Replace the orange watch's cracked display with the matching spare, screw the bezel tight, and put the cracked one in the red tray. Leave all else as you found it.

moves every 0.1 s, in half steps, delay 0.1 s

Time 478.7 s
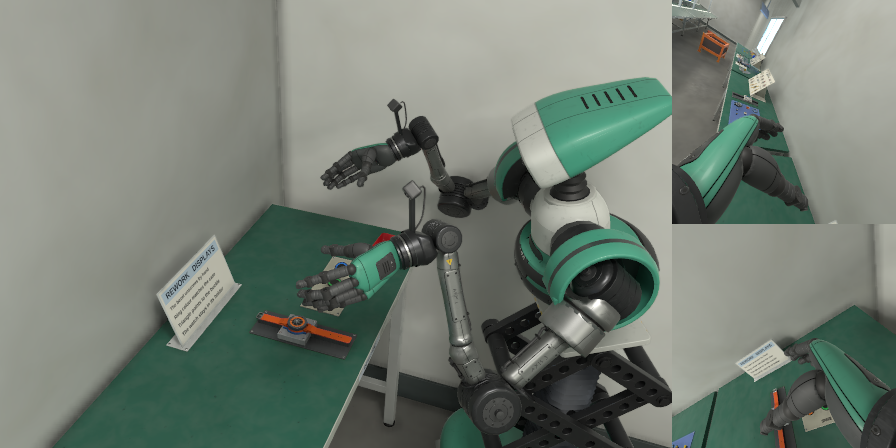C533 R504686583443537426431527567096t515488623i521606624m504606625r487607622l472604602e584731639 L492666470408529528530503595096t515512623i521394624m504394625r487393622l472396602e571731457

hold
B502503497
B506511490
R499500498 B512522479
B519533469
B525543460
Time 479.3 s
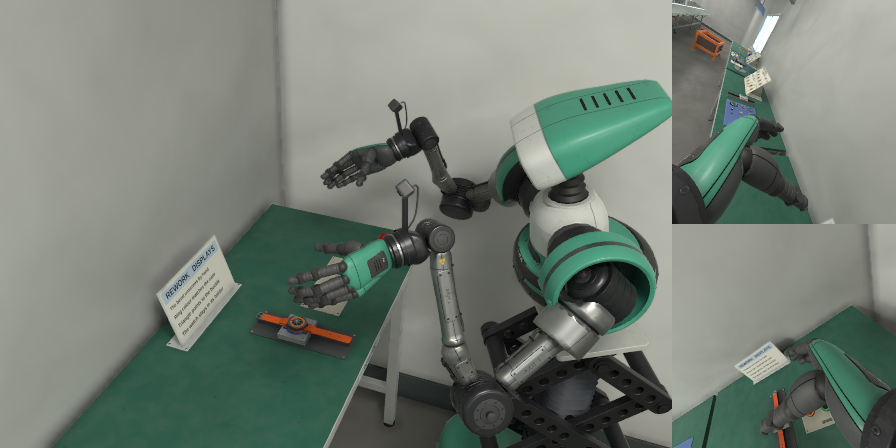C533 R504686583440537428434528569096t515488623i521606624m504606625r487607622l472604602e584731637 L487665471409529531534503594096t515512623i521394624m504394625r487393622l472396602e566731454

B530550454
B533555448
B535557446
B535558445
B534556447
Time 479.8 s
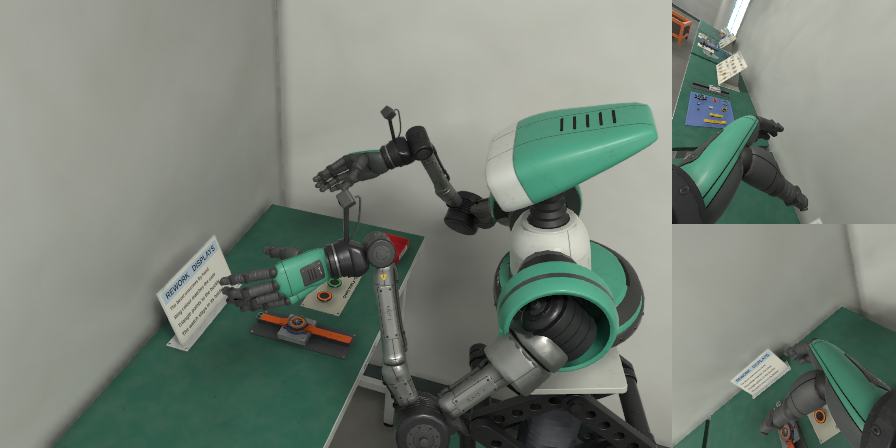C533 R497686578429537440447527580096t515488623i521606624m504606625r487607622l472604602e586731618 L460666470416529547549503587096t515512623i521394624m504394625r487393622l472396602e538731442

B531552450
B527545457
B521537465
B515527474
B509516484
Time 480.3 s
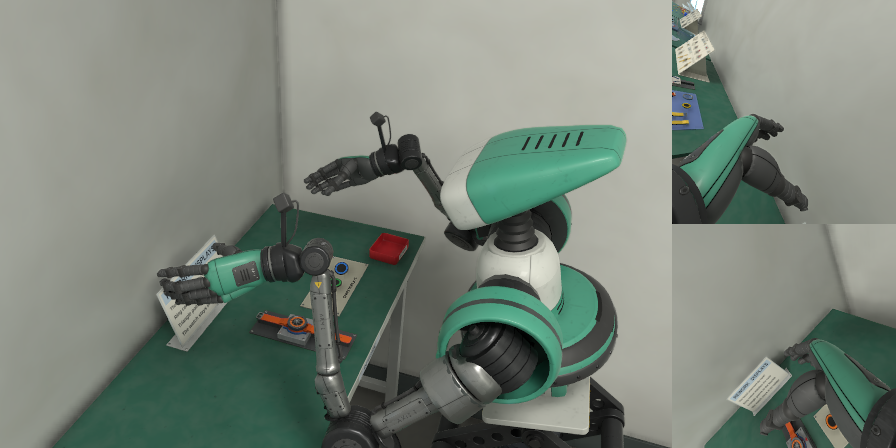C533 R490687575421537452460527587096t515488623i521606624m504606625r487607622l472604602e585731601 L437666474425529559562502578096t515512623i521394624m504394625r487393622l472396602e508731434

hold
hold
hold
hold
L498500496
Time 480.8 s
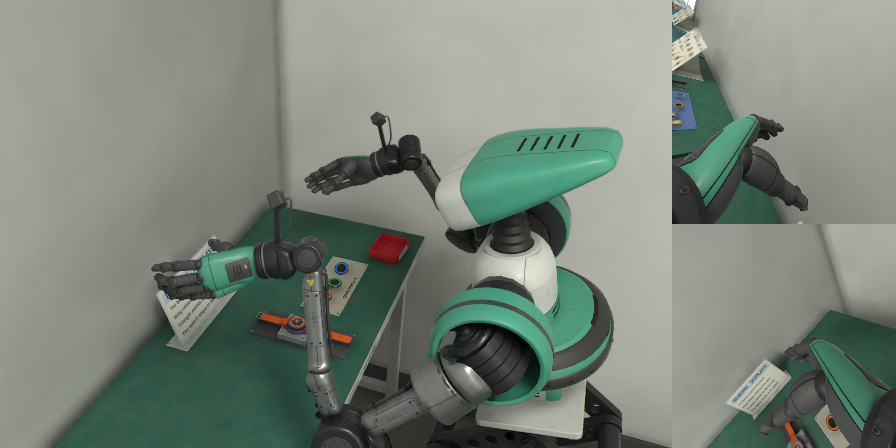C533 R490686576420537453461528588096t515488623i521606624m504606625r487607622l472604602e585731598 L436666476426529561564503577096t515512623i521394624m504394625r487393622l472396602e504731434

hold
hold
hold
hold
Ri498500500m500487500r500495501
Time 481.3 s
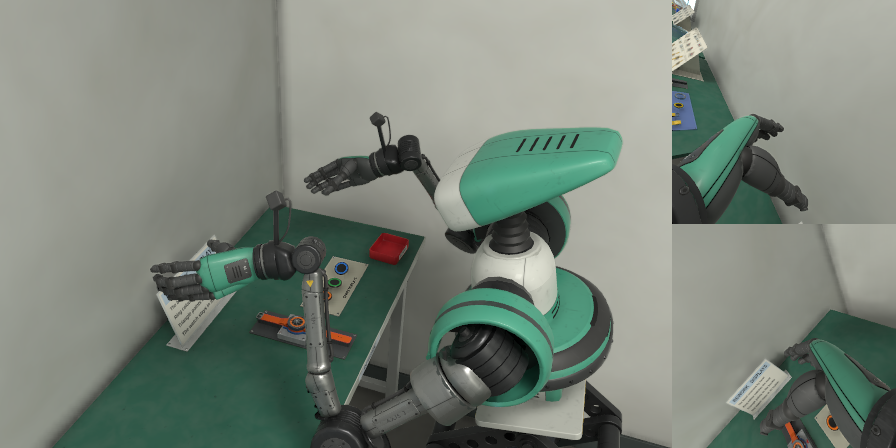C533 R490687576420537453461528588096t515488623i521606624m504606625r487607622l472604602e585731598 L436666476426529561564503577096t515512623i521394624m504394625r487393622l472396602e503731434

Ri496500500m500461491r500472499l501485506
Ri495500500m501444468r501440477l505454502
Rm502455454r502442452l507437477
Ri498500500m502478461r505468448l506454454
Rr502494469l504483458
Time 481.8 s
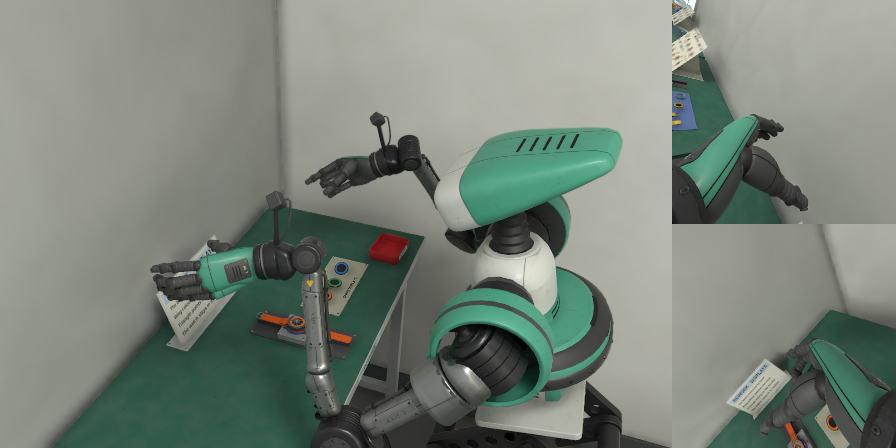C533 R490687576420537453461528588072t515488623i516604624m505546587r490542587l477545593e585731598 L435666476426529561564503577096t515512623i521394624m504394625r487393622l472396602e503731434

Rr500500490l501499481
Rm500500498r500500498l500502495
Rr500500498l501500498
Li498500500m500513500r500505501
Rl500500498 Li496500500m500539491r500528499l501515506
Li495500500m501556468r501560478l505546502
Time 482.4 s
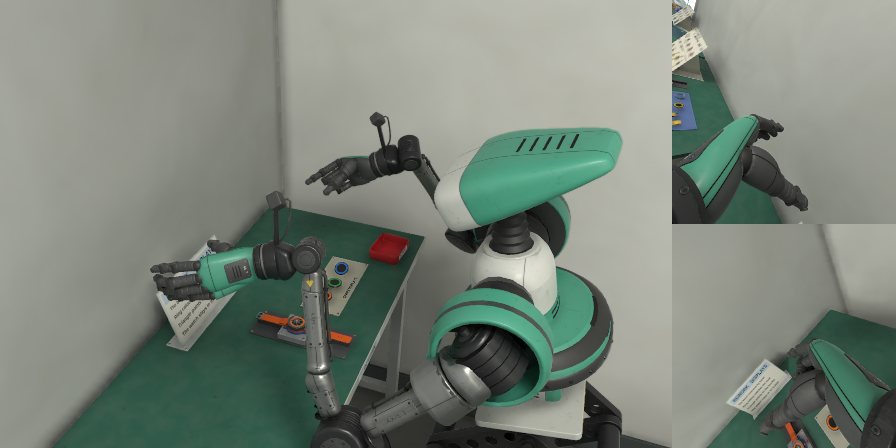C533 R490687576420537453461528588072t515488623i515606624m506544575r490540566l479539561e585731598 L435666476426529561564503577096t515512623i521394624m504397625r487394622l472396602e503731434

Lm502545454r502558452l507563477
Li498500500m502522461r504533448l506546454
Lr502507467l503517460
Ll501501481
Lm500500498r500500498l500498495
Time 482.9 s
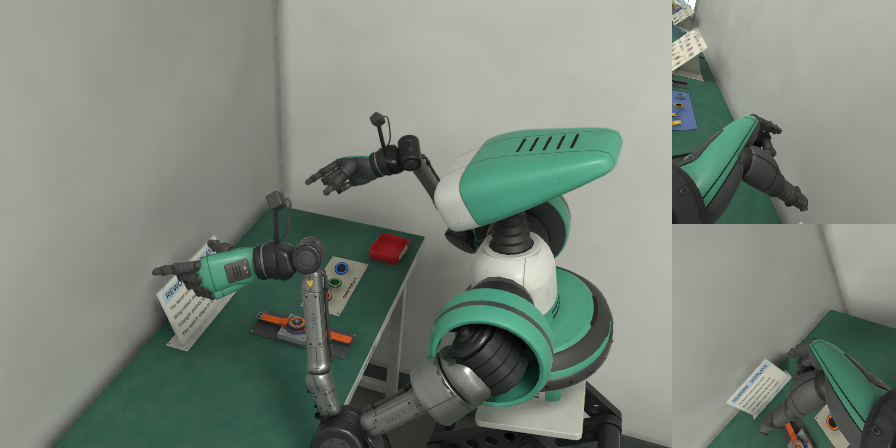C533 R490687576420537453461528588072t515488623i515606624m506544575r490540566l478539560e585731598 L435666476426529561564503577072t515512623i516395624m506456576r490460569l478462567e503731434

R498504496504498498500t500504501i500496501 Lr500500499l500499497
R498516490516492498500t500510501i500491501 Ll500499497
R496526484526488496500t500511501i500489501
R496532480532484493500t500511500i500487496
R493534479532484493500t500510495i500487489
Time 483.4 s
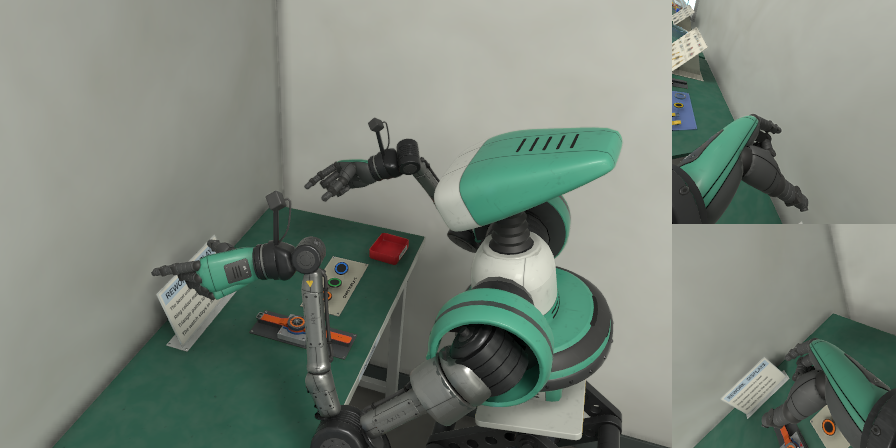C533 R489690574422543454458519589058t515497624i515596625m506544575r490540566l478539560e587730599 L435666476426529561564503577072t515512623i515394624m506456575r490460566l478460560e503731434

R493536477532484493500t500511489i500493493
R493536477534484493500t500505493i500497493
R495534476534484494500t499503494
R495534476534484494500t500502499i500497498
R495534476532482493500t499501498i499500500
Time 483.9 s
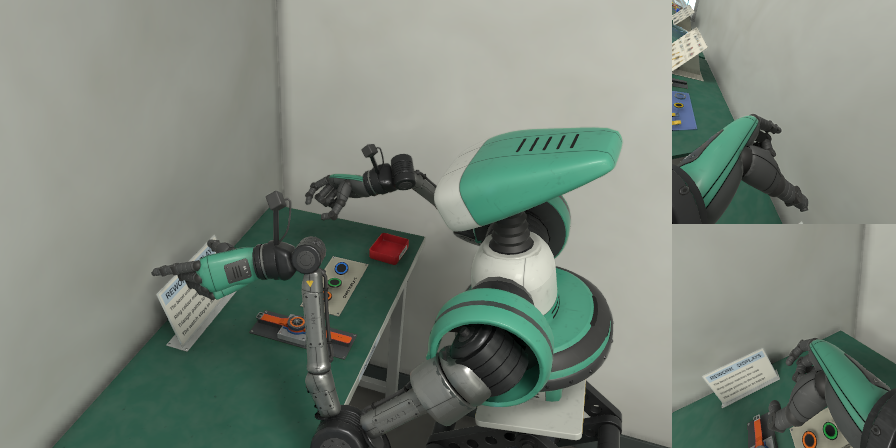C533 R488699569432560459446496584039t515510616i516583614m506544575r490540566l478539560e590728601 L435666476426529561564503577072t515512623i515394624m506456575r490460566l478460560e503731434

R495534478532484493500t500500498
R495536476532484493500
R495536476534484493500
R493536477534484493500
R493536477534484494500
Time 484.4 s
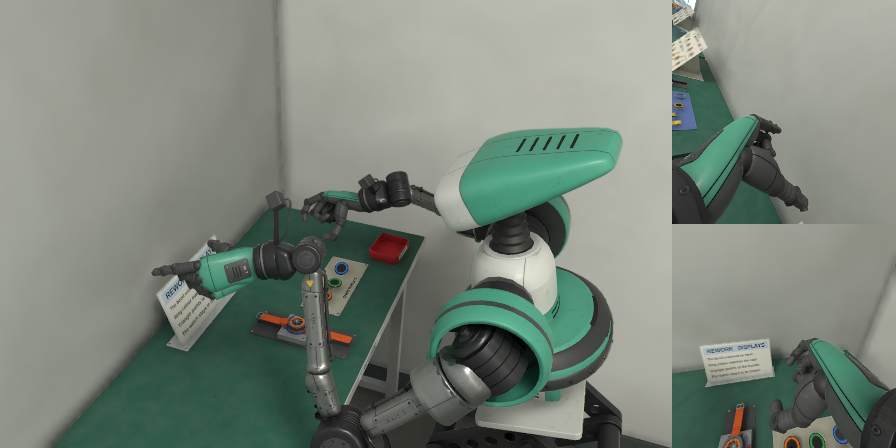C533 R487709563441575470434477571038t515511613i515583614m506544575r490540566l478539560e591726602 L435666476426529561564503577072t515512623i515394624m506456575r490460566l478460560e503731434

R495536476533482495500
R494536474532482493500e491492504
R494534474532484493500
R493534473534484493500
R494534470534484493500
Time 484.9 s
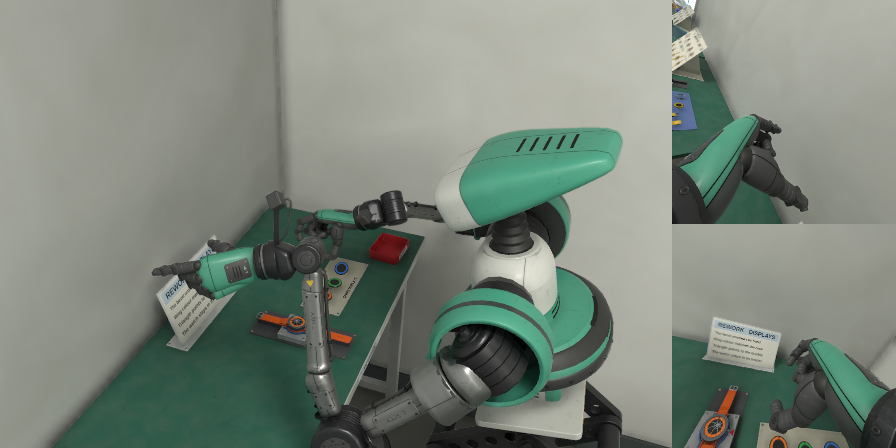C533 R485719557449585486423462551038t515511613i515583614m506544575r490540566l478539560e588724603 L436666476426529561564503577072t515512623i515394624m506456575r490460566l478460560e503731434

R491536469528486490500
R488542462518490480500
R485548452507496469500
R481548445503498464500
R481548443502500462500
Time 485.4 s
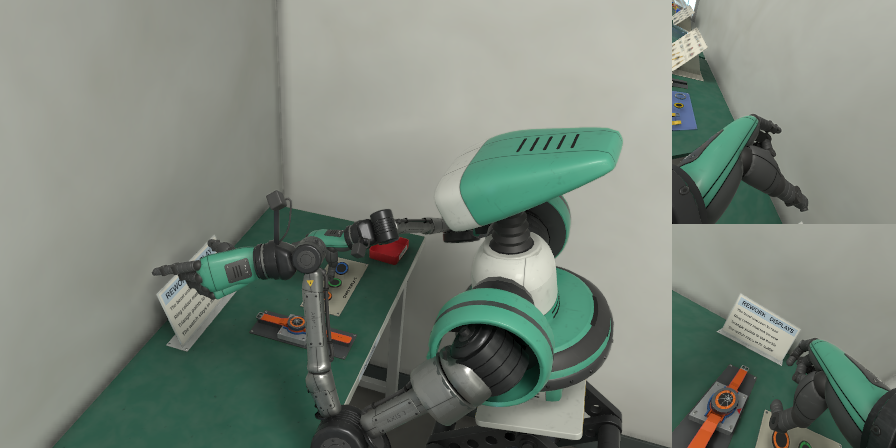C533 R483730549463593499413466535038t515511613i515583614m506544575r490540566l478539560e577728598 L436666476426529561564503577072t515512623i515394624m506456575r490460566l478460560e503731434

R482548447502500462500
R485550454500500463500
R489550468500500468500e456500466
R492542482499500477500
R497534493
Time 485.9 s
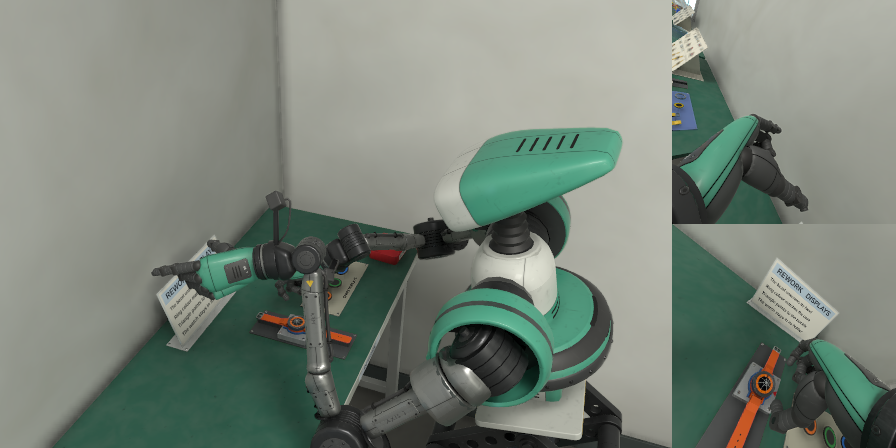C533 R480743536494600500406495534038t515511613i515583614m506544575r490540566l478539560e560730586 L435666476426529561564503577072t515512623i515394624m506456575r490460566l478460560e503731434

R501522497500500496500
hold
R501502502
hold
hold
R500500500
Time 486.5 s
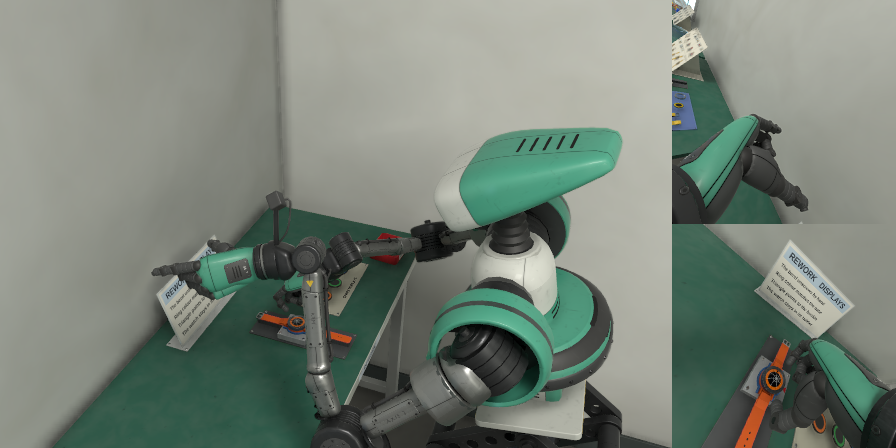C533 R480748536500600500406500535038t515511613i515583614m506544575r490540566l478539560e560731584 L435666476426529561564503577072t515512623i515394624m506456575r490460566l478460560e503731434

R497504499
R496508500
R496508500
R496508502
R496508502
R496510502
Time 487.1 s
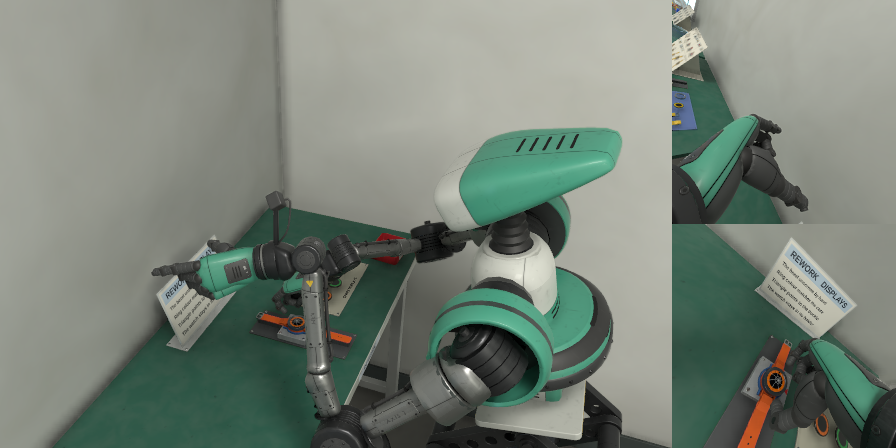C533 R479750536500600500406500535038t515511613i515583614m506544575r490540566l478539560e560731584 L435666476426529561564503577072t515512623i515394624m506456575r490460566l478460560e503731434

R497510499
R500510500
R500510500
R500510500
R500510500
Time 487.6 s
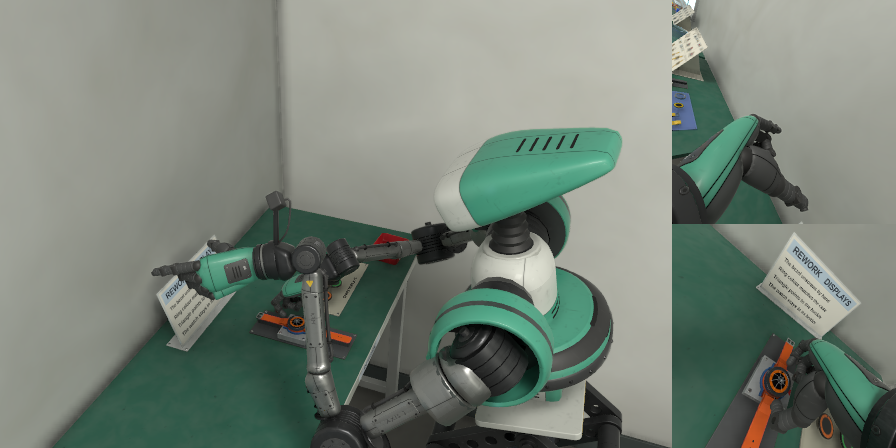C533 R478753536500600500406500535038t515511613i515583614m506544575r490540566l478539560e561732584 L435666476426529561564503577072t515512623i515394624m506456575r490460566l478460560e503731434

R500512500
R500512500
R500498500
hold
R500500500
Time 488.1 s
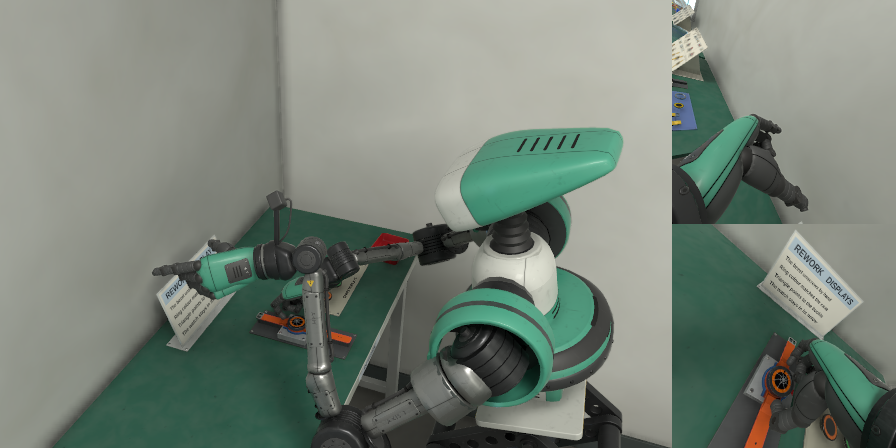C533 R478754536500600500406500535038t515511613i515583614m506544575r490540566l478539560e561732584 L436666476426529561564503577072t515512623i515394624m506456575r490460566l478460560e503731434

hold
hold
hold
R504502498t501502497i501497497
R503504497t501504500i501496500
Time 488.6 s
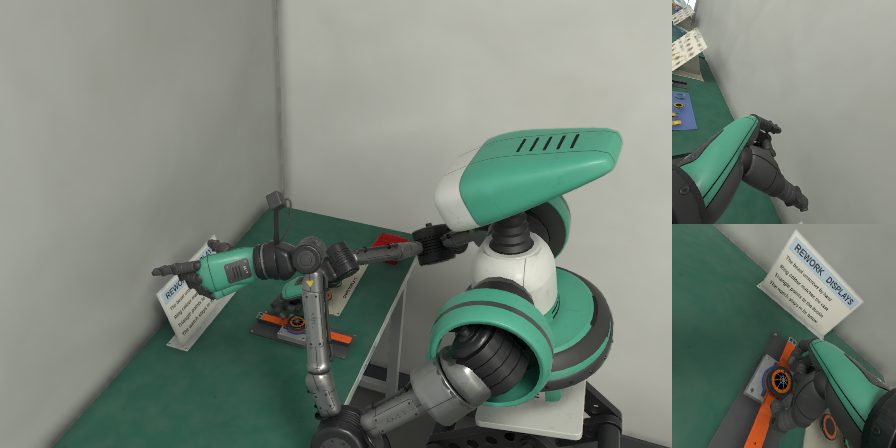C533 R478754536500600500406500535038t515511613i515583614m506544575r490540566l478539560e561732584 L436666476426529561564503577072t515512623i515394624m506456575r490460566l478460560e503731434

R503504497t501513498i502487497m500500497r500500498l501500498
R501504497t501521495i503479494r500500497
Rt501521494i503480493m500500497r500500497l501501497
Rt501514496i502487496m500500497r500500497
Rt501510498i501490497m500500497r500500497l501500498
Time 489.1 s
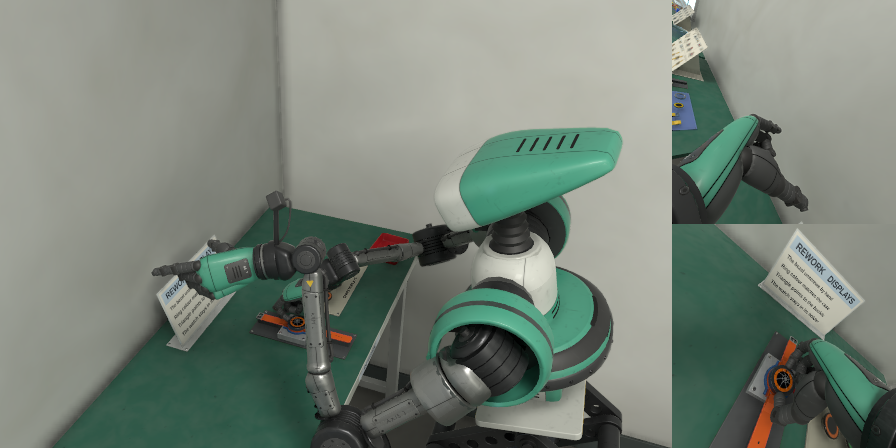C533 R479755535500600500406500535024t515520610i516574611m506544571r490540563l479540557e561733583 L436666476426529561564503577072t515512623i515394624m506456575r490460566l478460560e503731434

Rt501509498i501491497m500500497r500500497l500500498
Rt502512497i502489496m500500497r500500497l500500498
R502502499t503521493i504480492m500500497l500500498
R502504499t503523492i504478491m500500497r500501497l500501498
Ri504478490m500500497l500501498
hold
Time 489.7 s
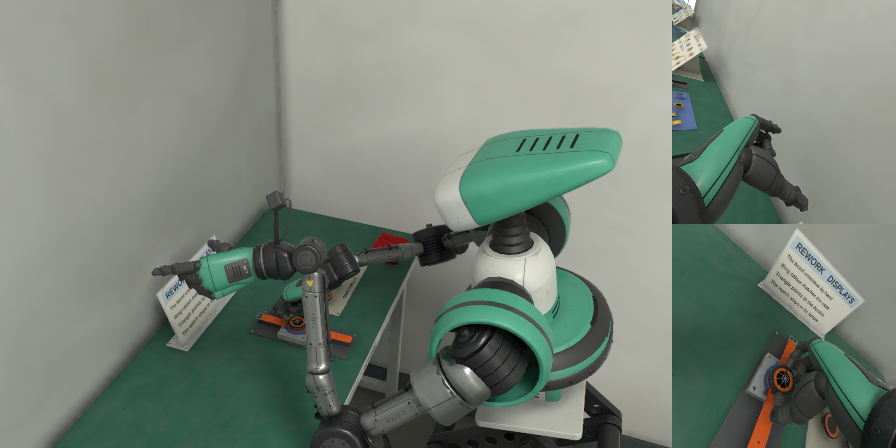C533 R479755535500600500406500535024t516520610i517574611m506544566r490540558l479540553e561733583 L436666476426529561564503577072t515512623i515394624m506456575r490460566l478460560e503731434

Rm500501498r499501499l500501499
Rl500501499
hold
Rr500501499
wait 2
R499502498500494500500
R499502498500488500500
R499502498500478500500
